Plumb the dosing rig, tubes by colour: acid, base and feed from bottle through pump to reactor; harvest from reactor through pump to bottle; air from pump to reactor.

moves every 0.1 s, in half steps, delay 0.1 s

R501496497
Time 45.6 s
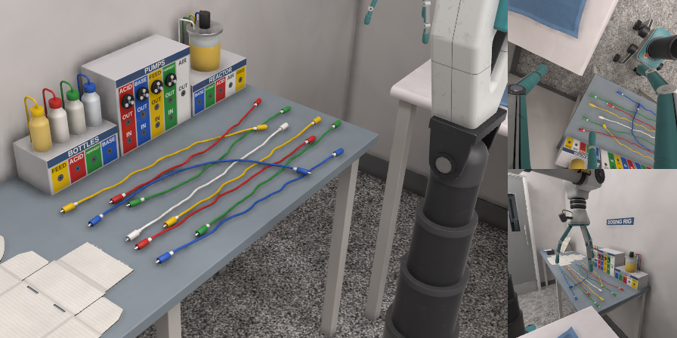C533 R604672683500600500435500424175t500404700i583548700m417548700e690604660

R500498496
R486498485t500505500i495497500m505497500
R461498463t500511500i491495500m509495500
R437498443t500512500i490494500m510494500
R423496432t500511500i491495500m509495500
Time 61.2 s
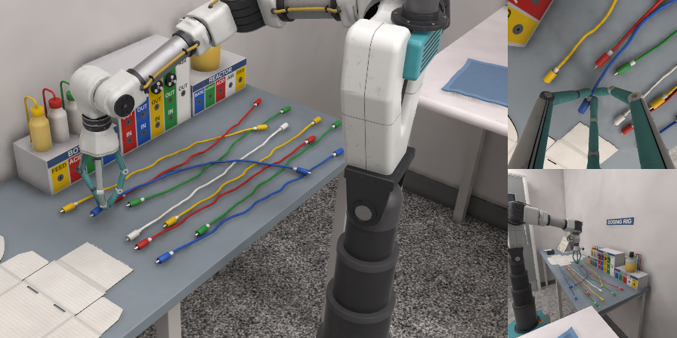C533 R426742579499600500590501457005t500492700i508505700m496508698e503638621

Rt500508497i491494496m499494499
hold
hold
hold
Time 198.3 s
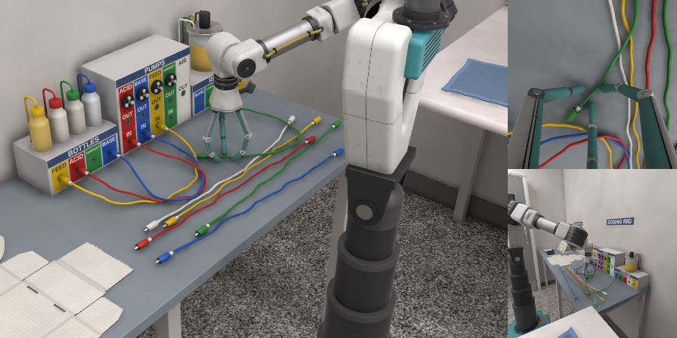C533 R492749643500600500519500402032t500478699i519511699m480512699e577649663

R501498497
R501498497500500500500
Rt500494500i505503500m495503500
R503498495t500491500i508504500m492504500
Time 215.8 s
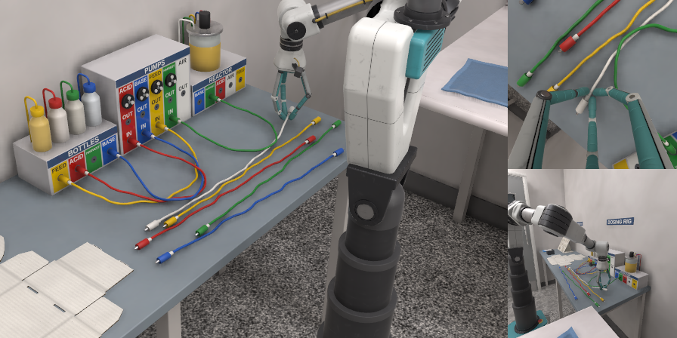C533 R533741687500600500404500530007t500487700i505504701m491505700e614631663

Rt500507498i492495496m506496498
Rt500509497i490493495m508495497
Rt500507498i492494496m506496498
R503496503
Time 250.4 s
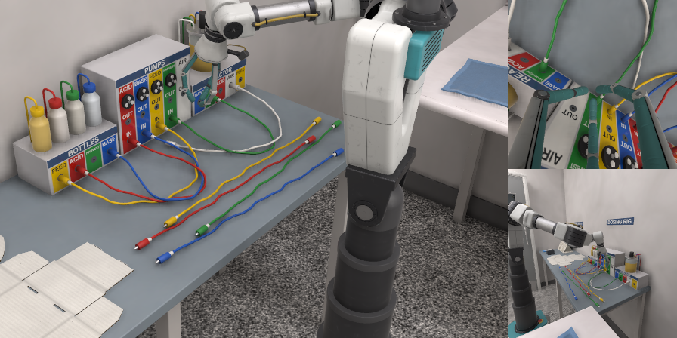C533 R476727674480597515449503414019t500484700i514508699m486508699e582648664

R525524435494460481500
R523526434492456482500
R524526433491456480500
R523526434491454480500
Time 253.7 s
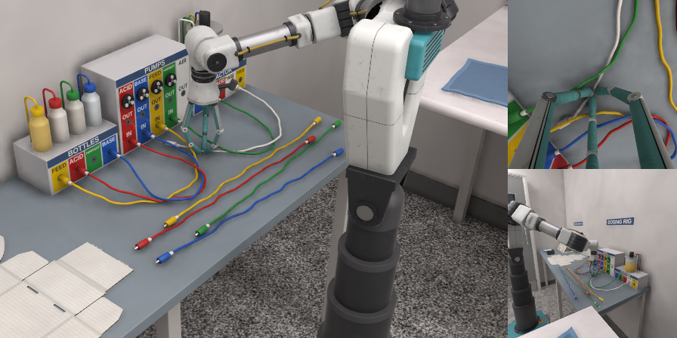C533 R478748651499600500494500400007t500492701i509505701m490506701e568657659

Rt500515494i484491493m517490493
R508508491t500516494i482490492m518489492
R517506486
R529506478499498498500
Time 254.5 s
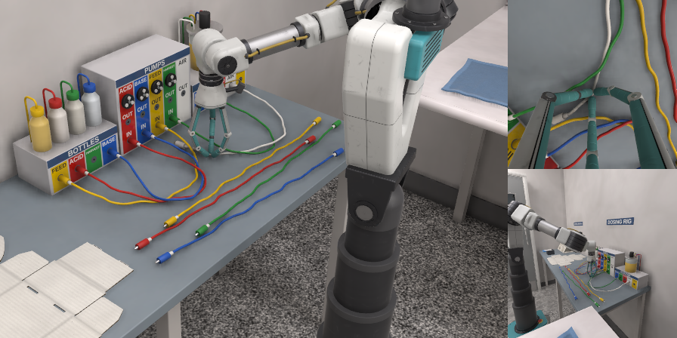C533 R485749646499600500496500400004t500494700i508505700m491505700e574656660

R567504474499488498500
R570504481499486498500
R571504485499486498500
R566504489499486498500
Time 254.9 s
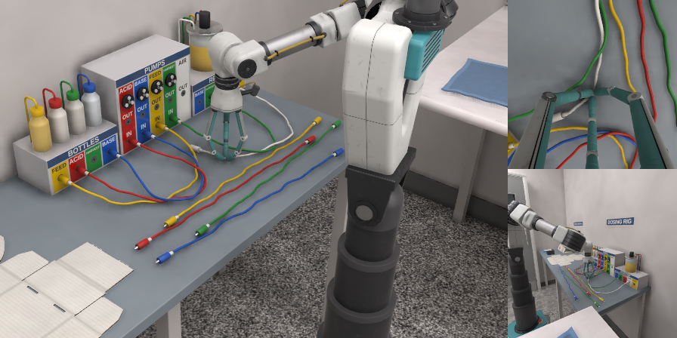C533 R496749643499600500505500400004t500494700i508505700m491505700e583654662

R556504490499488498500
R540502493t500511495i486492494m515492494
R525498494t500499498i498498497m503499497
Rt500485499i511506499m491506499
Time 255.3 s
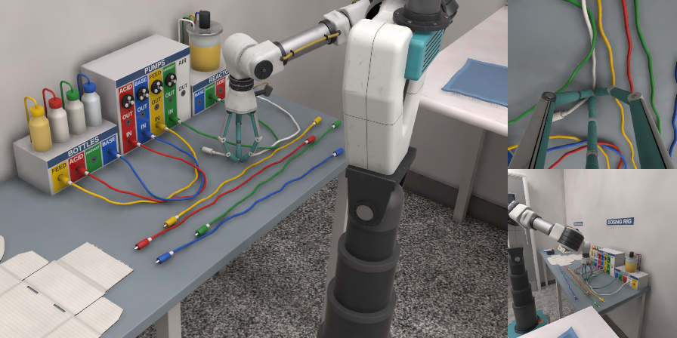C533 R502749642500600500509500400006t500492699i508504699m490505699e588651662

R505496496500498500500t500480500i515509500m486509500
Rt500483500i515509501m486508501
Rt500493500i507504500m493504500
R501496496i502501500
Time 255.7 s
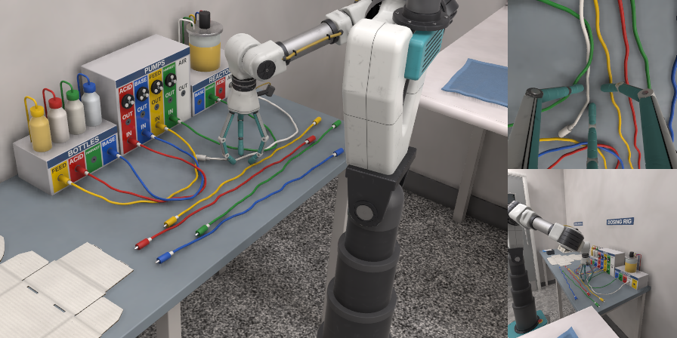C533 R503749642500600500510500400040t500473699i523513699m477513699e589651663

R500496494
R499496492
R498498492
R498498492
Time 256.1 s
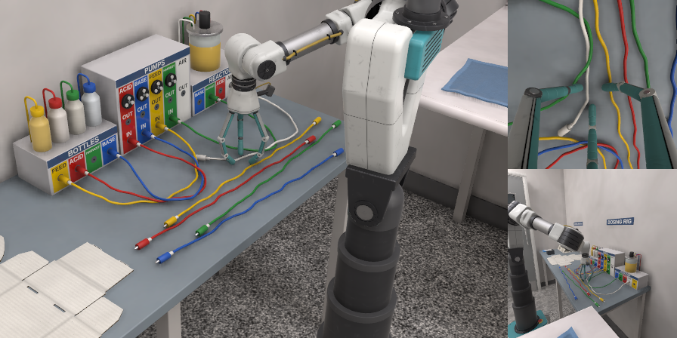C533 R502749641500600500510500400041t500473699i523513699m477513699e588651662

R498498492
hold
R500498494
hold
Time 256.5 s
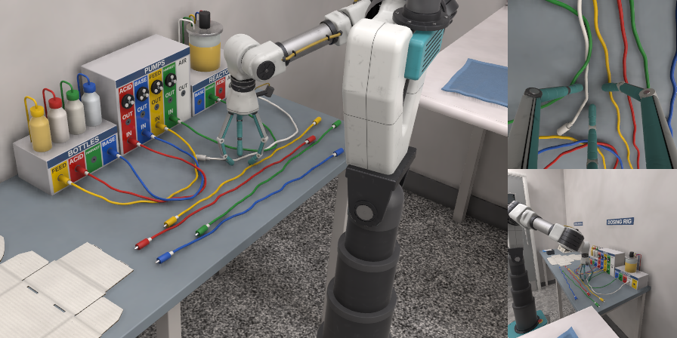C533 R502749640500600500510500400041t500473699i523513699m477513699e588652662

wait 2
R491496497500504500500t500502500i498499500m502499500
R479496494500508500500t500505500i496498500m504498500
R464496493500512500500i496498500
R453498492500514500500t500503500i497498500m503498500
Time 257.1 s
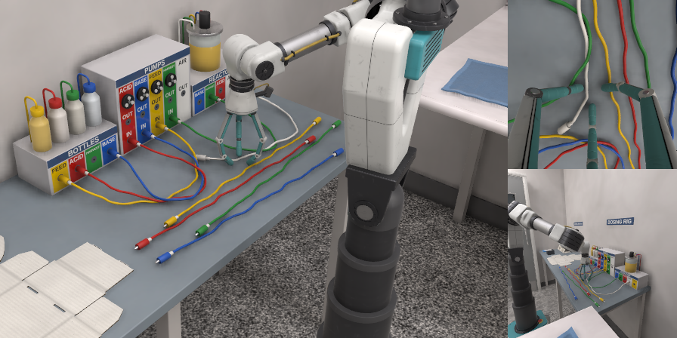C533 R500748640500600500507500400034t500477699i521512699m479512699e586653662

R449498491500514500500t500504499i495497499m505497499
R447498492500516500500t500501500i499499500m501499500
R445498493500516500500t500503499i497498499m503498499
R447498492500516500500t500499501i501501501m499501501
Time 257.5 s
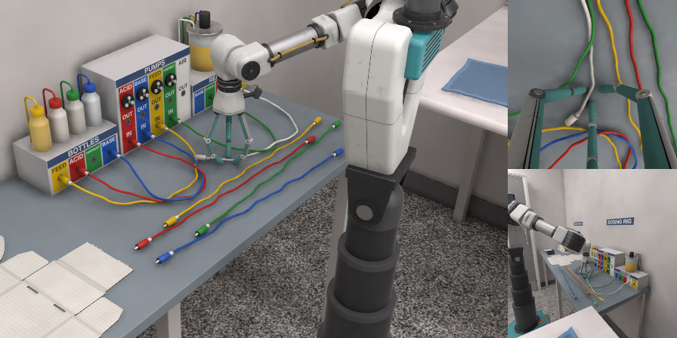C533 R491749639500600499497499400026t500480699i517509699m483510699e578656660

R453498492500514500500
R462498493502512499500t500501501i499500501m500500501
R475500495t500505500i496497500m504498500
R488504496501504502500t500505500i495497500m504497500
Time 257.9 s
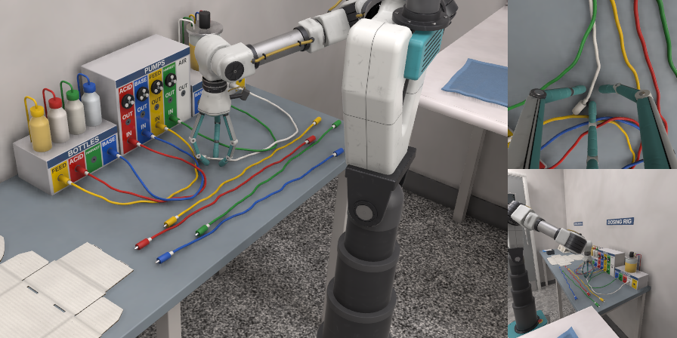C533 R484749638500600500491500400026t500481700i516510700m483510700e571659659

Rt500505500i495497500m504497500
R501504497t500505500i495498500m504497500
Rt500505500i495498500m504498500
Rt500505500i496498500m504498500
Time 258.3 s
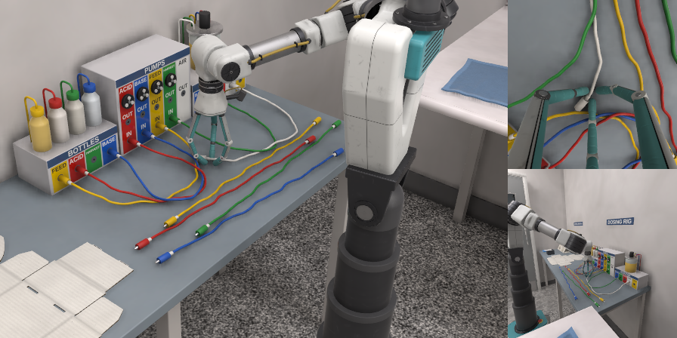C533 R483749638500600500490500401011t500488700i510506699m489506699e571659658

Rt500505500i496497500m504498500
Rt500505500i496497500m504497500
R509500495t500502500i496497500m500499500
R515494493t500501500i495497500
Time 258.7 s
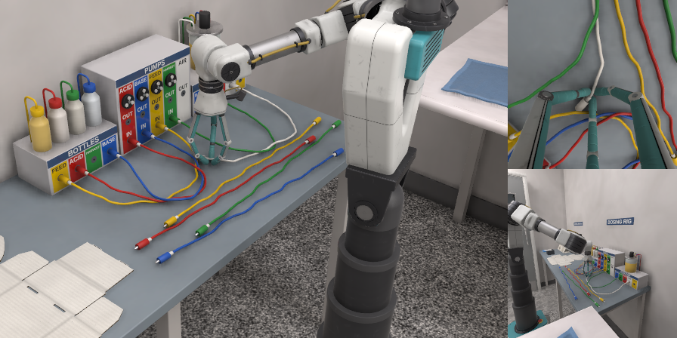C533 R483749638499600500490500401007t500490700i508504700m491506700e571659658

R523480493i494497499
R525464492t500501499i494496499
R519454494i493496499
R513456496
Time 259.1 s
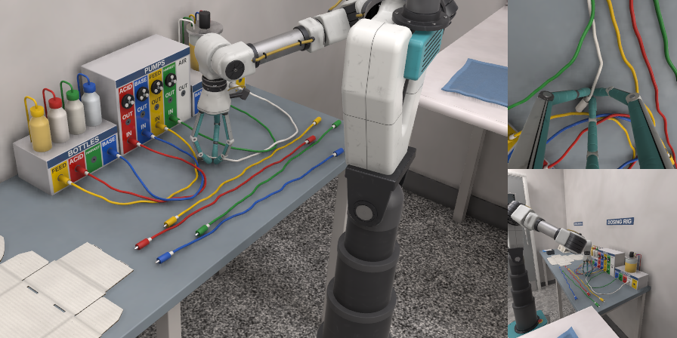C533 R486746638499600500490500401006t500489700i505503701m490506700e575657660

Rt500505498i495497497m504497498
R503484497t500510497i490494495m510494496
Rt500513495i486491492m514491494
Rt500513496i485490493m513492495
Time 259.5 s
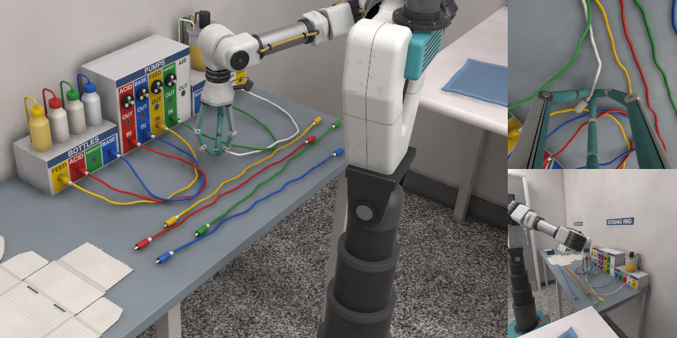C533 R487741637499600500490499401000t500492699i502503700m495504698e575655661

hold
Rt500508497i490492495m507495497
R502506499t500502500i495495498m502498500
R505520503t500504499i493494497m504497499
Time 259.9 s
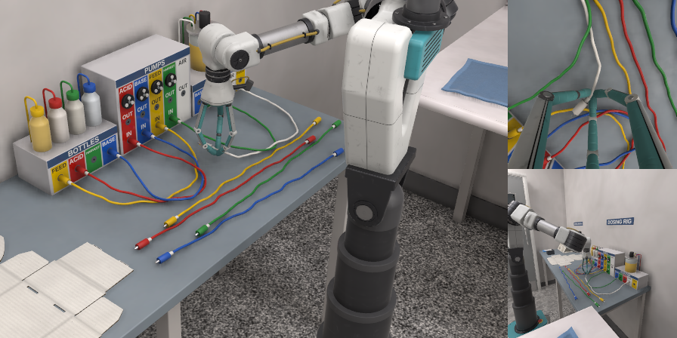C533 R487741637499600500490499401000t500492699i502504700m495504698e575655661

R508534506
R509542508i492494496
R509536508t500503499i495495497m503498499e504504499
Rt500492500i507502499m493504500
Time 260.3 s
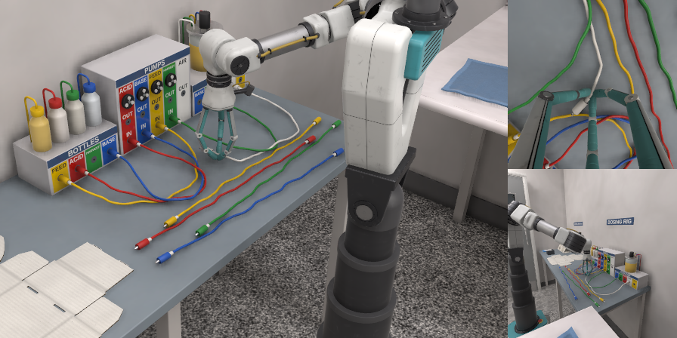C533 R488747639500600499490499401001t500491700i503503700m494504699e576657660

Rt500481500i521510499m482510500
Rt500478500i525513500m480512500
R501498497t500483500
Rt500490500
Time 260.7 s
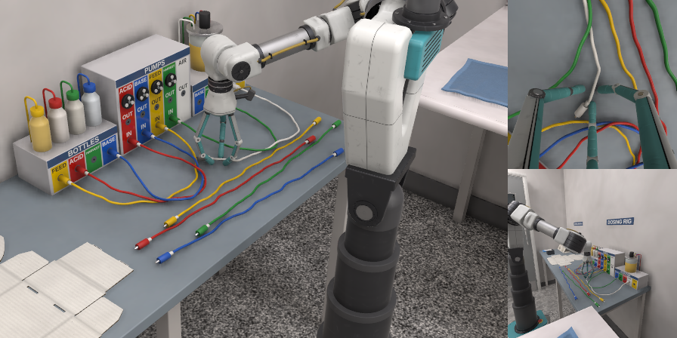C533 R489749639500600500490500401044t500471700i523513699m475514699e576657660

Rt500498500i503502500
Rt500501500i502501500
Rt500501500i499500500m501499500
Rt500505499i493496499m507496499
Rt500509498i488493497m512493497
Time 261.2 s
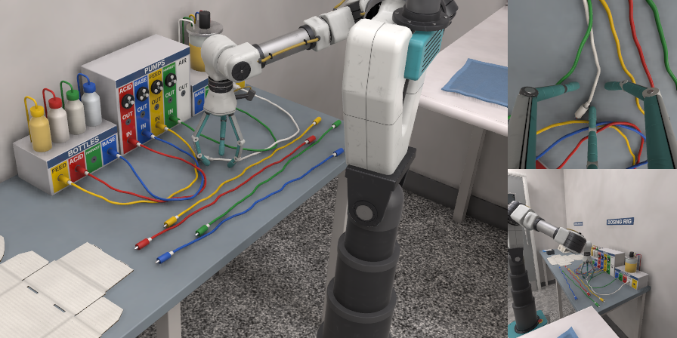C533 R489749639500600500490499401052t500466700i527516699m473516699e576657660

Rt500510498i489493497m512493497
Rt500497501i507504501m493504501
Rt500493502m489506503
hold
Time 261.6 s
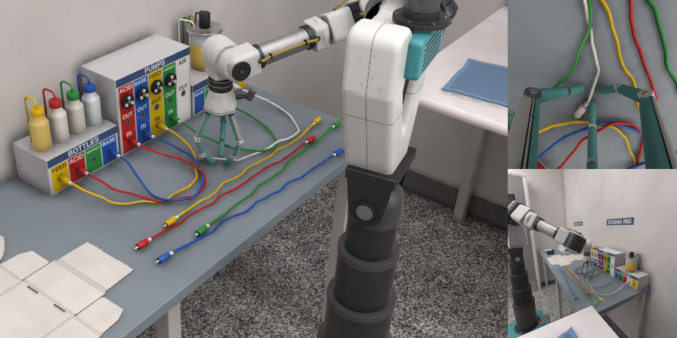C533 R489749639500600500490499401046t500470699i525514699m475514699e576657660

Ri503502501
Rt500498500
hold
hold
hold
Rt500501500
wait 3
R501488497
R501476497502502499500
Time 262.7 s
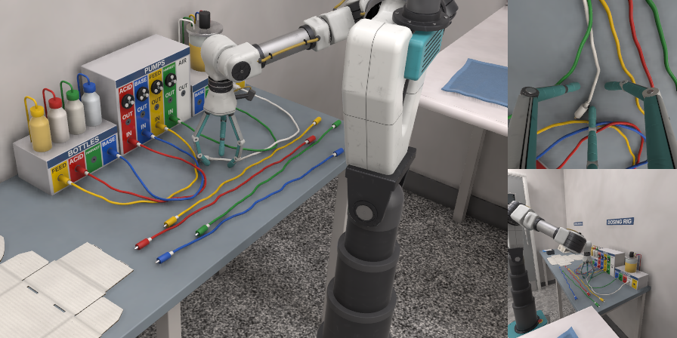C533 R489749639500600499490499401052t500468699i528516700m472516700e576657660

R504464499502508499500
R508460498500514500500t500503500i497498500m503499500
R512466498500526500500t500508500i493496500m508496500
R516476499500536500500t500501500i498499500m502499500
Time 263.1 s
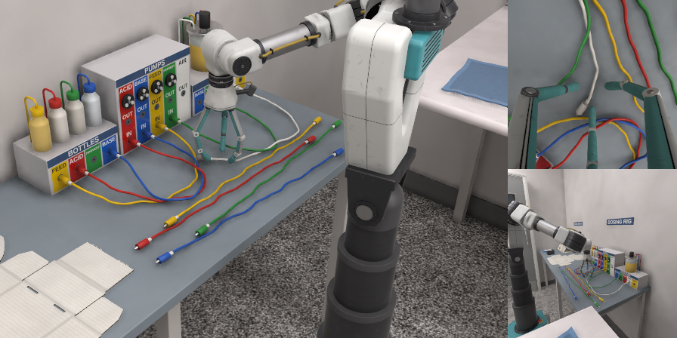C533 R489744639500600500485500401048t500470699i527515700m474515700e578655661

R521486499500544500500t500506499i493496498m507495498
R523490499500548500500t500502500i498499500m502498500
R523490499500548500500t500504500i496498500m504498500
R523492499500548500500t500504501i498498501m502499501
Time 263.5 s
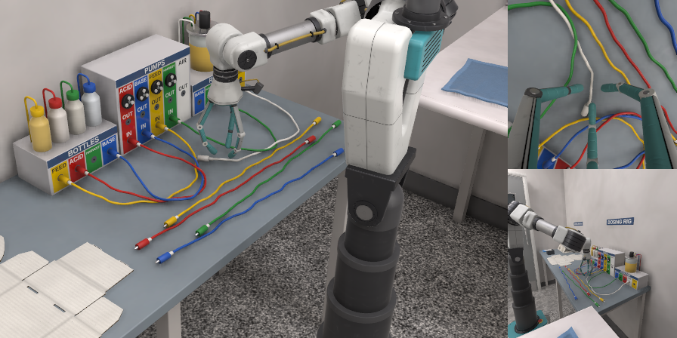C533 R493742639500600500461500408035t500476699i521512699m480511699e581654661

R523492499500548500500t500502500i498498500m503499500
R521492499500548500500t500507498i492495498m508495498
R523492499500548500500t500502499i498499499m502499499
R523492499500548500500t500505499i494497498m505497498
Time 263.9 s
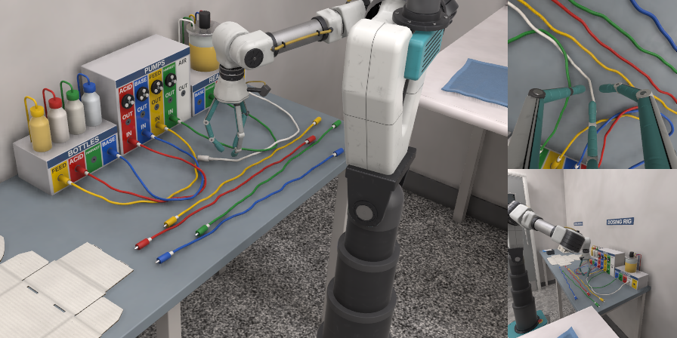C533 R497741640499600500435500424021t500482698i515508698m486508698e585654662

R523492499500548500500t500498501i503502501m496502501
R523492499500548500500
R523494499500548500500t500497501
R521492499500546500500
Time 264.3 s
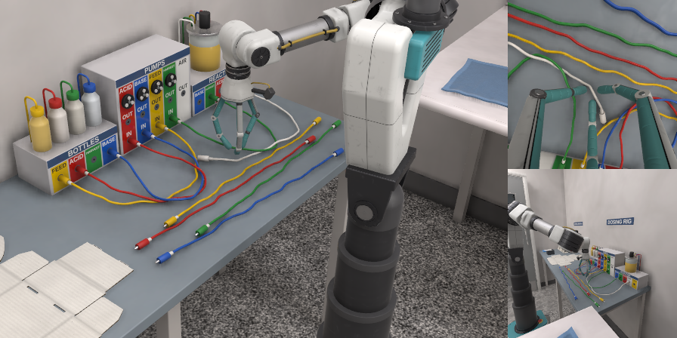C533 R500740640499600500417499445027t500480699i517510699m483510699e589653662

R518494498500538500500
R514494498500528500500
hold
hold
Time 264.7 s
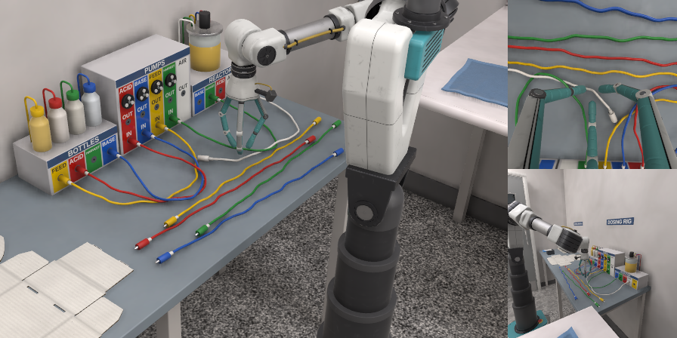C533 R503739640499600500408499461027t500480699i517510699m483510699e591653662

hold
hold
R482502497499504498500t500498500i502501500m498501500
R463508497499508498500
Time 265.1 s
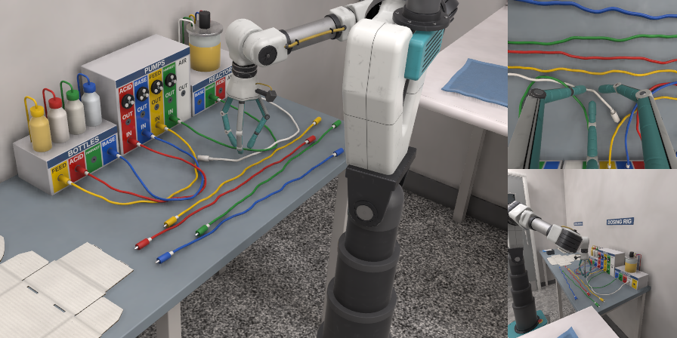C533 R502739640500600500407500462028t500479699i518510699m482510699e591653662

R434518498499512498500e438528491
R415524498502516499500
R422530498502514499500
R441534498502510499500
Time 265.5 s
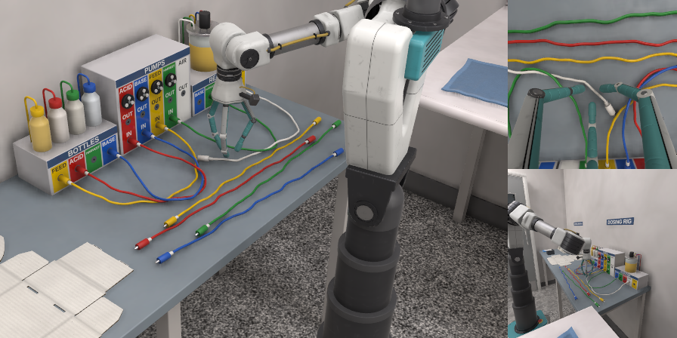C533 R489744640501600500405501470031t500478699i519511699m481511699e579658659

R468532498500506500500
R485526499t500502500i498499500m502499500
R496516499t500505500i497498500m504498500
R499508498i497498500
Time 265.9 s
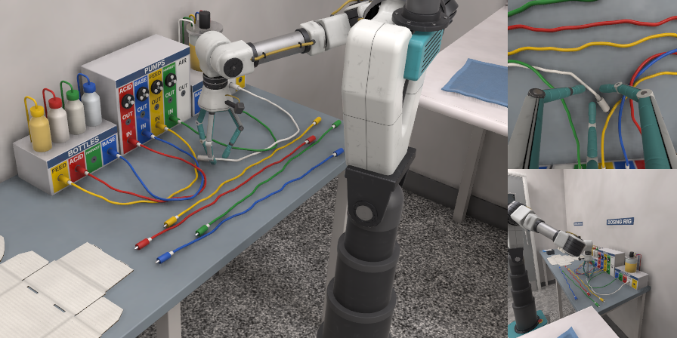C533 R486748640501600500404501472027t500480699i518510699m482510699e575662658

Rt500505500i497498500m503498500
Rt500505500i497498500m503498500
Rt500505500i497498500m503498500
Rt500505500i497498500m503498500
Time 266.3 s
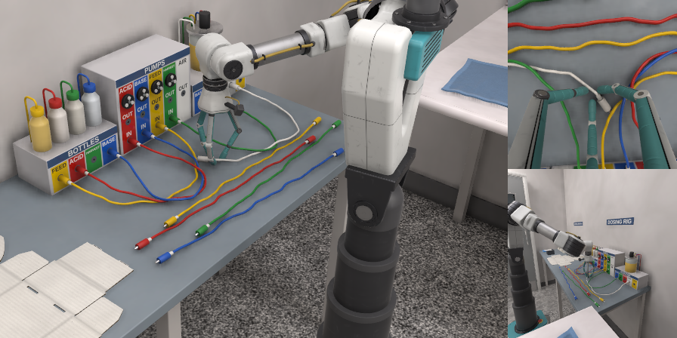C533 R486749640501600500404501472017t500486699i514508699m487507699e575662658

Rt500505500i496498500m503498500
Rt500505500m503498500
Rt500506500i496497500m503498501
R501496497t500506500i496497500m503498501
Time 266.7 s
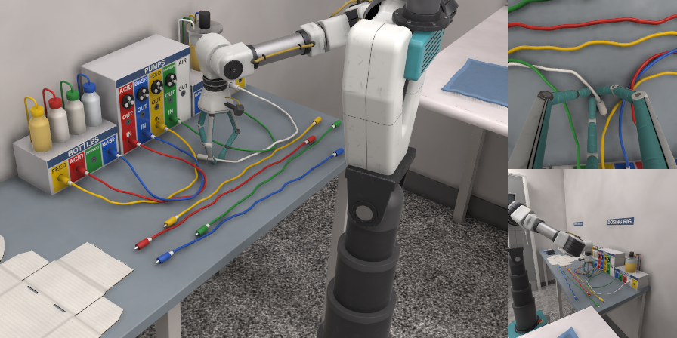C533 R486749640501600500404501472009t500491700i511507700m490505699e575662658

R505484496t500506499i496497500m504498500
R510468497t500508499i495496500m505498500
R511456496t500508499i495495499m506498500
R511454496t500504499i494493499m505498500
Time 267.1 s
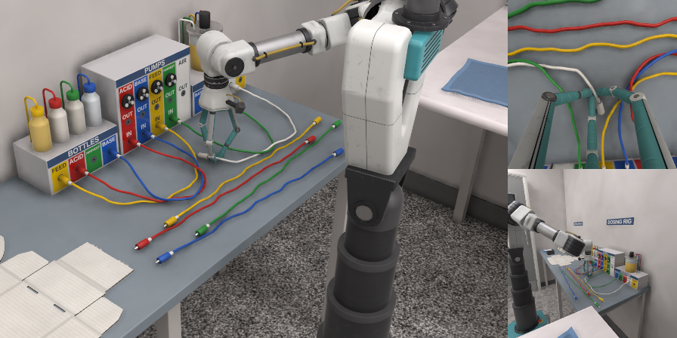C533 R487745640501600500404501472004t500495701i510509701m493503701e576660658

R508466498t500502498i498495498m507496499
Rm508496498
R501492497t500510497i492493496m508496496
Rt500514496i485490494m512494494
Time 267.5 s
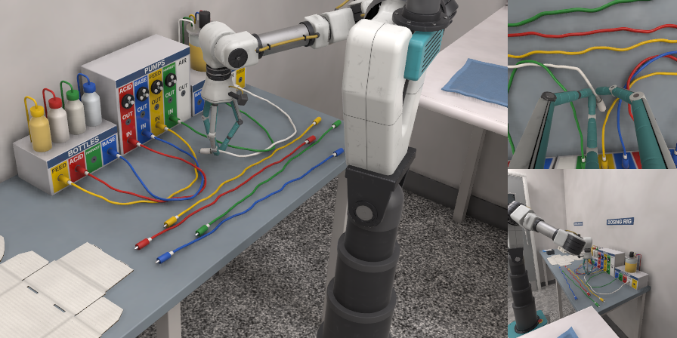C533 R488741640501600500404501472003t500495701i511508701m495502701e577659659

Rt500517494i481488492m516491492
hold
hold
Rt500513495i485489493m514492493
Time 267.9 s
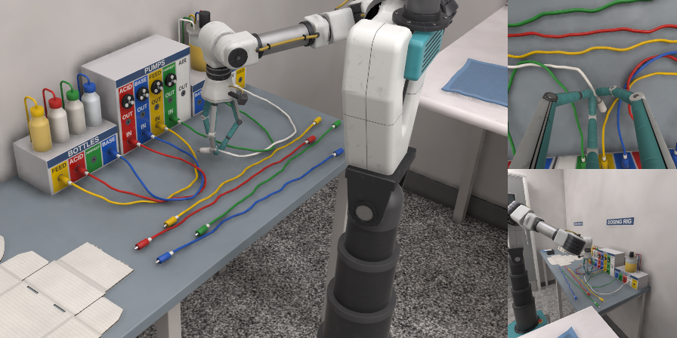C533 R488741640501600500404501472002t500496700i510508701m495503700e577659659

Rt500510496i488491495m511494495
Rt500508497i490492496m508495496
hold
hold
